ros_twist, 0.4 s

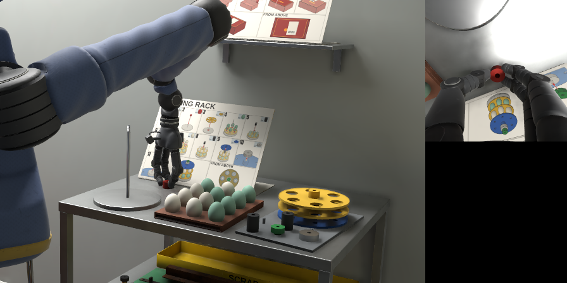R 726 299 827, 0 0 -100, 2 100 0, 20, tips 0 -22 176, 15 20 178, -15 21 178. Base. Camera -305 -1405 1358, 56 80 -20, 82 -57 4

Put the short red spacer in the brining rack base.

twist: {linear: {x: -0.016, y: -0.004, z: 0.101}, angular: {x: 0.02, y: 0.00, z: 0.11}}
gripper: {position: 0.005}
thumb: {thumb_x: 0.000, thumb_y: 0.000, thumb_z: 0.000}
index: {index_x: 0.000, index_y: 0.000, index_z: 0.000}
middle: {middle_x: 0.000, middle_y: 0.000, middle_z: 0.000}
cmd_vel: {linear: {x: 0.000, y: 0.000}, angular: {z: 0.000}}
